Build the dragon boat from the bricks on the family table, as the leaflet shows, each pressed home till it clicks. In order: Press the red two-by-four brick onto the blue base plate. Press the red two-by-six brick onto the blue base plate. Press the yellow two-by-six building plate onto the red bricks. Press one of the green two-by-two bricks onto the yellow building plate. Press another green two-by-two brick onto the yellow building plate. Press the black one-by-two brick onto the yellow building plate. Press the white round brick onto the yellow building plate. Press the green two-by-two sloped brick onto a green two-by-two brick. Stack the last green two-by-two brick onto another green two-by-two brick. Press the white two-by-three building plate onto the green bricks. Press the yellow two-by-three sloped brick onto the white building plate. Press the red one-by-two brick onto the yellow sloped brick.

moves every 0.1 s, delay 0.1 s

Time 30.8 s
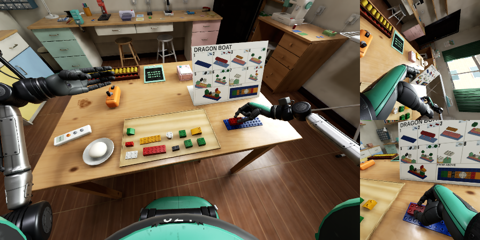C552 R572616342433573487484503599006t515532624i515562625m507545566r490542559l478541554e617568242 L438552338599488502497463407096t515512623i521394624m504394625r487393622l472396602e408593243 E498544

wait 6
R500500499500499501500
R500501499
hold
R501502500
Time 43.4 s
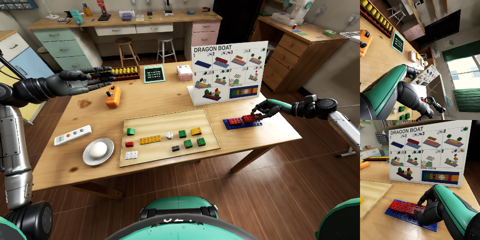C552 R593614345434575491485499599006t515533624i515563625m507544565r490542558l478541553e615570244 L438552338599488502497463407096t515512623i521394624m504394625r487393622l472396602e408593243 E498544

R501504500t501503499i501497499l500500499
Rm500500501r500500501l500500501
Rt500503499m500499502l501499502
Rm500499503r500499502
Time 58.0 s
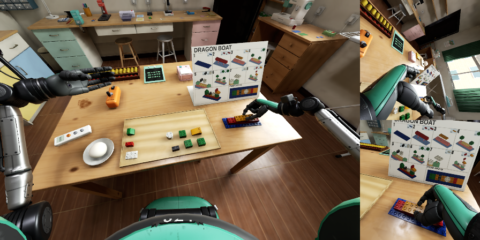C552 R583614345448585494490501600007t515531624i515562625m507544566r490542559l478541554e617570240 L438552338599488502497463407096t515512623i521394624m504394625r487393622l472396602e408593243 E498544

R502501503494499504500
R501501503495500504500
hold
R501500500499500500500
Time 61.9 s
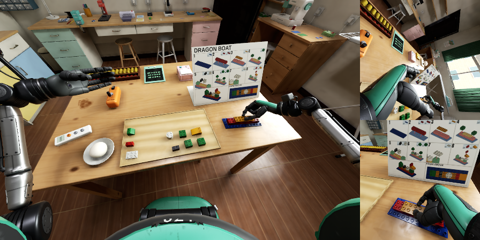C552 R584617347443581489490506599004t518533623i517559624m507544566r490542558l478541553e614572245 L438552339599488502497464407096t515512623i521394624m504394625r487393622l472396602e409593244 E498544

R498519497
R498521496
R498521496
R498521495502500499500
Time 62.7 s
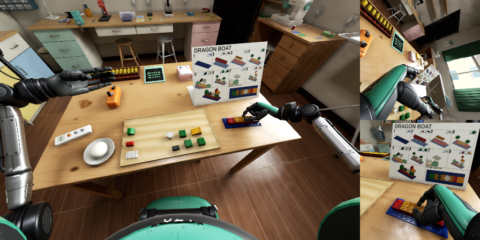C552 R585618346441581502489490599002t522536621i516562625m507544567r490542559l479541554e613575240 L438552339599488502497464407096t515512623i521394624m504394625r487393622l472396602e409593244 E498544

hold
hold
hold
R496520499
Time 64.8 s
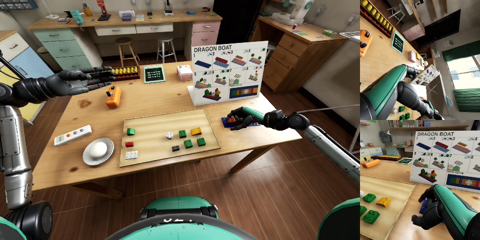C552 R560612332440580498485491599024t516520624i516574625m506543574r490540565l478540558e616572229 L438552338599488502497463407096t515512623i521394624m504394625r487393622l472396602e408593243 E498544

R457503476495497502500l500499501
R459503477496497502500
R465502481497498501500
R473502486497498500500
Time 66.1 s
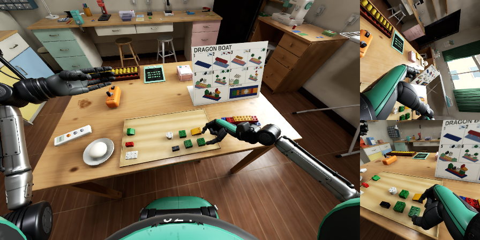C552 R529614316438577486478501598025t515519624i516574625m506543574r490540566l478539560e612577229 L438552338599488502497463407096t515512623i521394624m504394625r487393622l472396602e408593243 E498544

R488511495
R490515496
R495515498501500500500t500503500i500498500
R498512499t500505500i500496500
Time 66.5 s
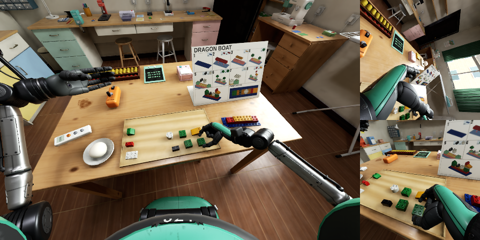C552 R526619315438577486478501598025t515519624i516574625m506543574r490540566l478539560e610580228 L438552338599488502497463407096t515512623i521394624m504394625r487393622l472396602e409593243 E498544

R500508499
Rt500504500i500496500
Rt500504500i499496500
R500500500
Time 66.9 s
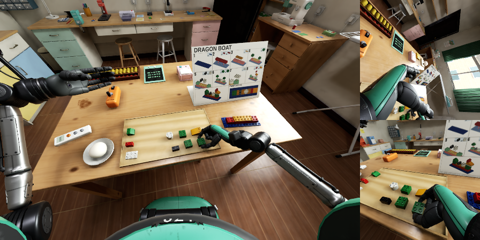C552 R526622314438577486478500598017t515525624i515570625m506543574r490540566l478539560e609581227 L438552338599488502497463407096t515512623i521394624m504394625r487393622l472396602e408593243 E498544

Rt500501500i499500500
Rt501514496i502486496m500500499r500501499l501500499
Rt502528490i504472490m500500497r500500497l501500497
R500499500t504537484i506464484
R501493501m500500497r500500497
R503486502t504536484i507464484m500500497r500500497l500500498
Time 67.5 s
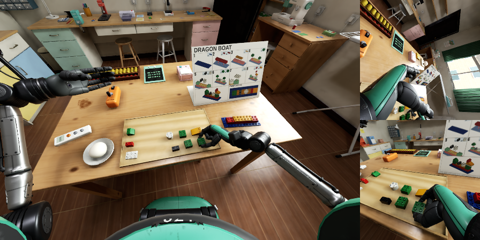C552 R526622314438577486478500598013t515528624i515568625m506544571r491540563l479539557e609581227 L438552338599488502497463407096t515512623i521394624m504394625r487393622l472396602e408593243 E498544

R511482508500501500500m500500497l500500498
R521482516500502500500m500500497r500500497l501501498
R531486524500503500500m500500497r500500497l501501498
R538491529500504500500
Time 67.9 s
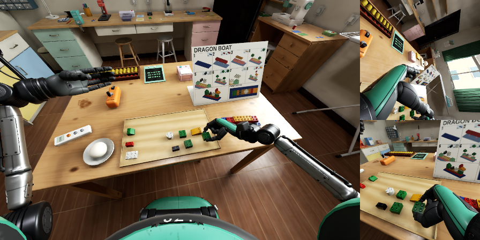C552 R531615318438577487480500598013t515528624i515568625m506544568r491540560l479540555e612577229 L438552338599488502497463407096t515512623i521394624m504394625r487393622l472396602e409593243 E498544

R541494531500505500500m500500497r499501498l500500498
R541494531500505500500
R541495531500505500500
R540496530500505500500t503535484m500501498r500501499l500501499
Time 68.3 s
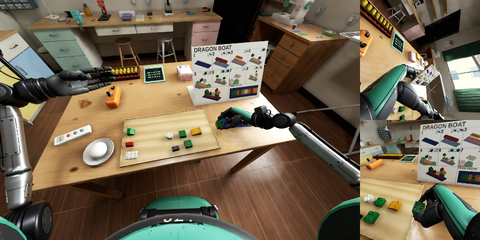C552 R550612333437577492487500599013t515528624i515568625m506544564r490540558l479540552e615573233 L438552338599488502497463407096t515512623i521394624m504394625r487393622l472396602e408593243 E498544

R534498526500504500500
R527501520500504500500
R518504513i507463483r500501499l500501499
R510506508
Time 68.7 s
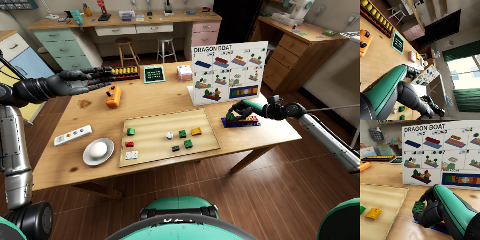C552 R564612343436577495493500600013t515529624i515568625m506545563r490541557l479541552e614574238 L438552338599488502497463407096t515512623i521394624m504394625r487393622l472396602e408593243 E498544

R504506503
R501504501r499502499
hold
hold
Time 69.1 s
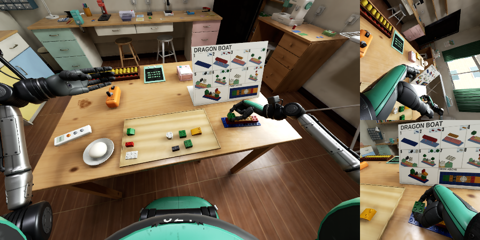C552 R565614345436577495493500600013t515529624i515568625m506545562r490543556l478542551e613575240 L438552338599488502497463407096t515512623i521394624m504394625r487393622l472396602e408593243 E498544

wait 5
R500500499
R500502499501501499500
R500503499
R500503499
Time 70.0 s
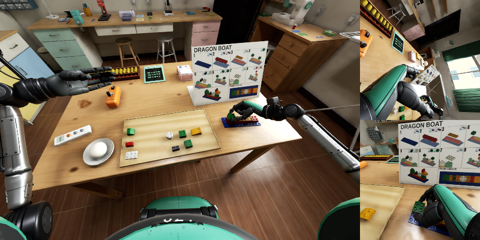C552 R565615344437577497494500600013t515529624i515568625m506545562r490543556l478542551e613575239 L438552338599488502497463407096t515512623i521394624m504394625r487393622l472396602e408593243 E498544

R501503500
R502503500
R501502500
R500502500
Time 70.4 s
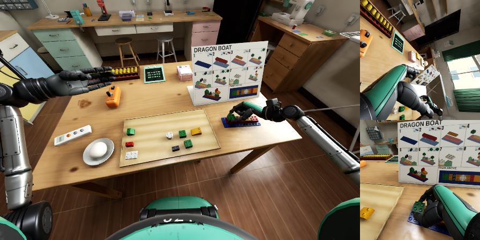C552 R566616344437577497494500600013t515529624i515568625m506545562r490543556l478542551e613575239 L438552338599488502497463407096t515512623i521394624m504394625r487393622l472396602e408593243 E498544

R500502500
R500504500
R500505499
R501506498501500500500
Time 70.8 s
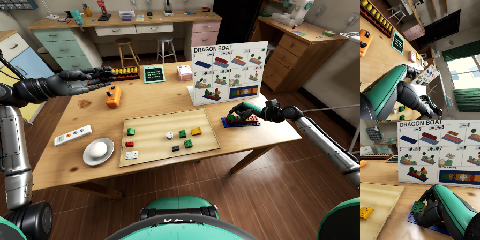C552 R566617344437577497494499600013t515529624i515568625m506545562r490543556l478542551e613576239 L438552338599488502497463407096t515512623i521394624m504394625r487393622l472396602e408593243 E498544

R501508498501500500500
R500510498502500500500
R500511498502500500500
R500511497502500499500
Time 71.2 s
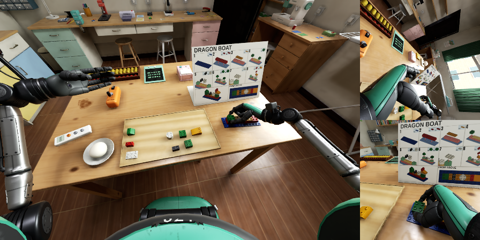C552 R566618344436577500495496600013t516529623i516568625m506545562r490543556l478542551e612577238 L438552339599488502497463407096t515512623i521394624m504394625r487393622l472396602e409593244 E498544

R500512497
Rt501533485
R500511498499500500500t502534485
hold
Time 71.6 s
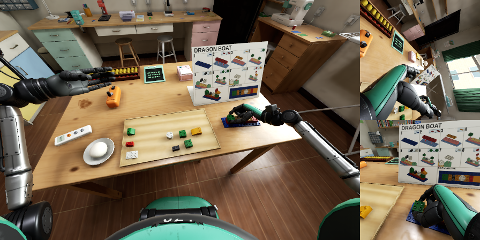C552 R566618344436577502495493600012t518530623i516569625m506545562r490543556l478542551e612577237 L438552339599488502497463407096t515512623i521394624m504394625r487393622l472396602e409593244 E498544

R499511498
R499508499t500518494i502480494
R499503500t499500500i500499500
R499500500t500499500i500501500
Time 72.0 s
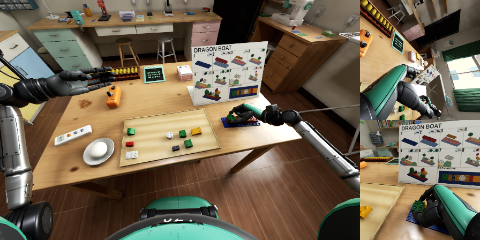C552 R566618344436577502495493600013t518530623i516569625m506545562r490543556l478542551e612577237 L438552339599488502497463407096t515512623i521394624m504394625r487393622l472396602e409593244 E498544

R499499500t500499500i500501500
R499499500t500499500i500501500
R499498500t500498500i500502500
R499494500t499492500i500505500m500499503r500498502l500499502
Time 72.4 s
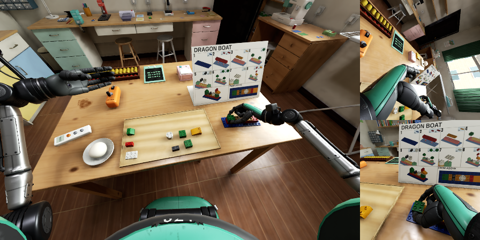C552 R566618344437577501495494600016t518527623i516572625m506545562r490543556l478542551e612577237 L438552338599488502497463407096t515512623i521394624m504394625r487393622l472396602e408593243 E498544

R498489499i500505500m500499507r500499504
R492487494500499500500t498494501i499502500m500499509r500498507l501498506
R482488488499498499500i499499500l500499503
R472492483499497498500m500500505r500500504l501498504
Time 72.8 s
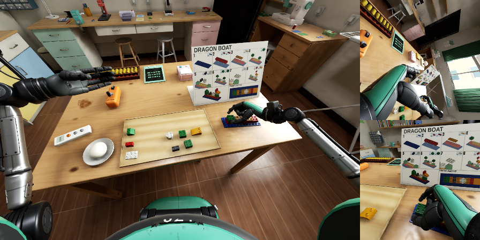C552 R564614343437577501494494600025t517520624i516577625m506543569r490542560l478541554e613575236 L438552338599488502497463407096t515512623i521394624m504394625r487393622l472396602e408593243 E498544

R464497478499496498500i500498500r500500502l501499503
R460500476499495498500i500499500r500500502
R459502475498495498500r500500502
R459502475498495499500l500500501
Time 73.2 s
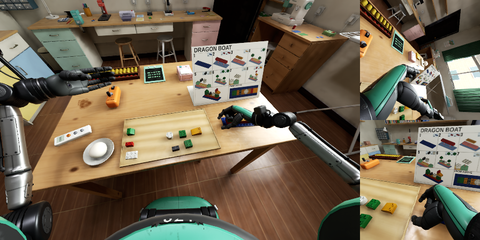C552 R548612333440580495488496599026t516519625i515575625m506543574r490541564l479539558e614574234 L438552338599488502497463407096t515512623i521394624m504394625r487393622l472396602e408593243 E498544

R459502475499495499500r500499501l500500501
R459502475499495498500
R459502475498496498500
R462502477499496498500
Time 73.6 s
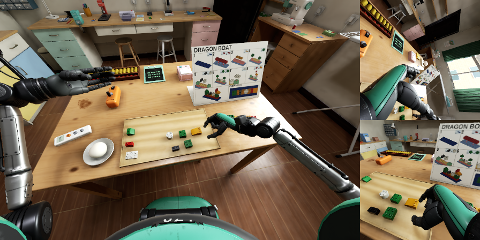C552 R532613323442581490481499598026t516519625i515575625m506543574r490540566l479539559e612578233 L438552338599488502497463407096t515512623i521394624m504394625r487393622l472396602e408593243 E498544

R468502480499496498500
R476501485499497499500
R484500490
R491500494500499500500
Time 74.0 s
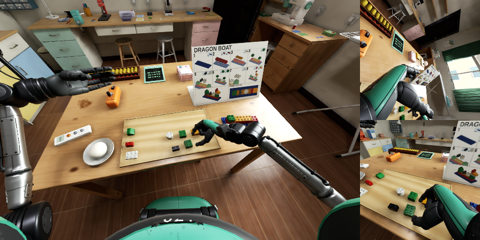C552 R518614315445582486476501597026t516519625i515575625m506543574r490540566l479539559e606583234 L438552338599488502497463407096t515512623i521394624m504394625r487393622l472396602e409593243 E498544

hold
R499500500
hold
hold
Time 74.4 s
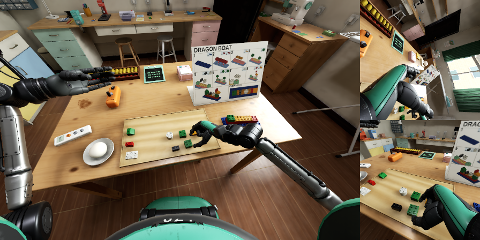C552 R515614313445582485475501597026t516519625i515575625m506543574r490540566l479539559e605585234 L438552338599488502497463407096t515512623i521394624m504394625r487393622l472396602e408593243 E498544

hold
R495502499
R489505498500499500500
R488510498
R491513498501499500500
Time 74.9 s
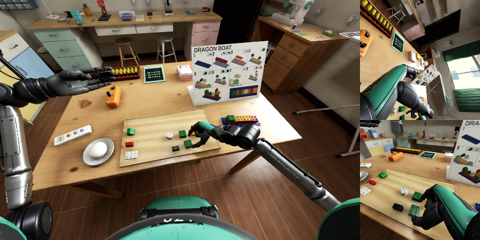C552 R514615313445582485475501597026t516519625i515575625m506543574r490540566l479539559e603586234 L438552338599488502497463407096t515512623i521394624m504394625r487393622l472396602e408593243 E498544

R495513498
R498511499t499503500i500497500
R500509500t499505500i500495500
R500506500t500505500i500495500
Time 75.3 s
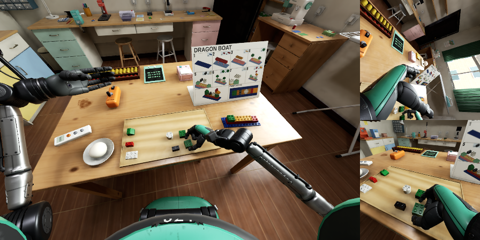C552 R510621312445582485474500597025t515519625i515574625m506543574r490540566l479539559e601588233 L438552338599488502497463407096t515512623i521394624m504394625r487393622l472396602e408593243 E498544

Rt500505500i500495500
Rt500504500i500495500
Rt500505500i500495500
Rt501507498i501492498
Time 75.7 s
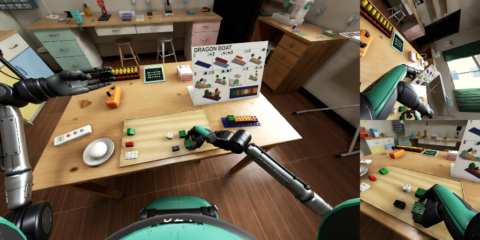C552 R510622312445582485474500597016t515525625i515569626m506543574r490540566l479539559e601588233 L438552338599488502497463407096t515512623i521394624m504394625r487393622l472396602e408593243 E498544

Rt502522493i503479493m500500498r500500498l500501498
Rt504534486i506466485m500500497r500500497l501500497
R500499500t504537484i506464483m500500497l501500497
R501493500t504538484i507463483m500500497r500500497l501501498
R504486501t504537484m500500497r500500497l501501498
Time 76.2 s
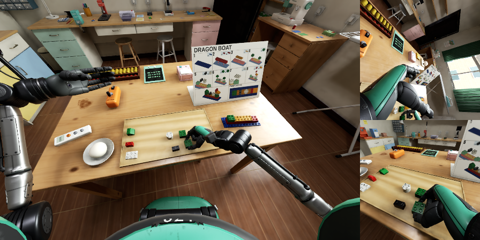C552 R510622312445582485474500597013t515527624i515567625m506543571r490540563l479539557e601588233 L438552338599488502497463407096t515512623i521394624m504394625r487393622l472396602e408593243 E498544

R514482505i506463482m500500497l500500498
R526482510500501500500m500500497r500500497l500500498
R537486515500502500500
R545490518499503500500m500500497r500501497l500501498
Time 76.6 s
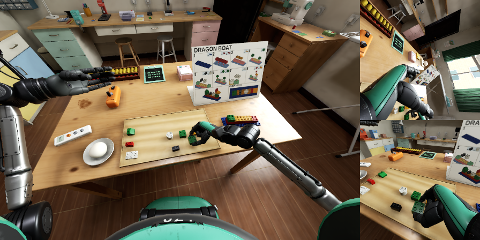C552 R517615315445582486475500597013t515527624i516567625m507543567r490540560l479540554e606584234 L438552338599488502497463407096t515512623i521394624m504394625r487393622l472396602e409593243 E498544

R549493519500504500500
R550494520500504500500
R550494520500503500500m500501498r500501498l500501498e515480497
R549494520500503500500
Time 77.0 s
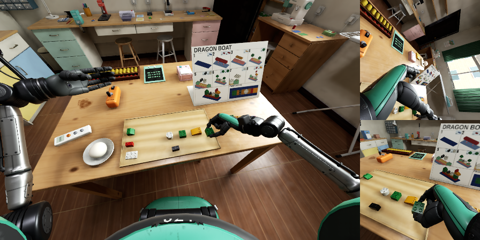C552 R537612323444582488480500598013t515527624i516567625m507543565r490541558l478541552e615573233 L438552338599488502497463407096t515512623i521394624m504394625r487393622l472396602e408593243 E498544

R549495519500503500500
R549495519500503500500m500501499r500502499
R549495519500504500500
R549495520500504499500
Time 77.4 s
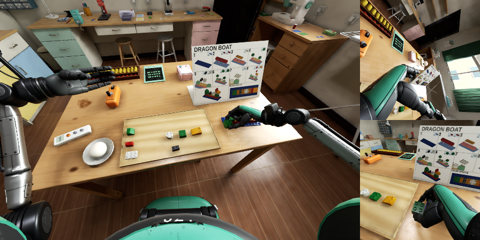C552 R559609331443582491484500599014t515527624i516567625m507545563r490542556l478542551e619567232 L438552338599488502497463407096t515512623i521394624m504394625r487393622l472396602e408593243 E498544

R549494520500503499500
R549494520500503500500
R550496519500504500500
R548500518500504499500
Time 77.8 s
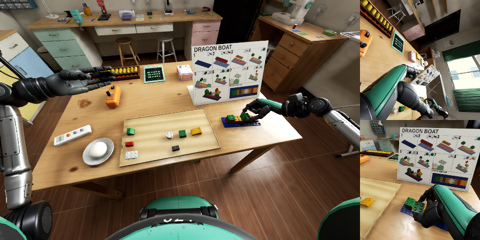C552 R578607339443582494489500599014t515527624i516567625m506545562r490543555l478542551e620566235 L438552338599488502497463407096t515512623i521394624m504394625r487393622l472396602e408593243 E498544

R538507515
R527513511500502500500
R515515506
R505513502
